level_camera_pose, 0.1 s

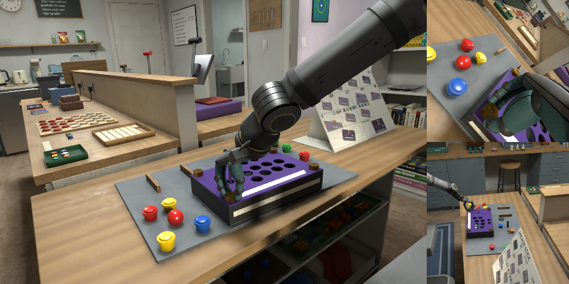R 19 277 499, 0 100 0, -59 0 81, 20, tips 11 23 104, 20 55 106, 6 55 105. Base. Camera 358, -2 31 95, 100 6 0
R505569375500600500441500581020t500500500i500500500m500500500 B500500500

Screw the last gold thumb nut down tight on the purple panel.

R504569375500600500444500583022t501500500i500502500m500502500
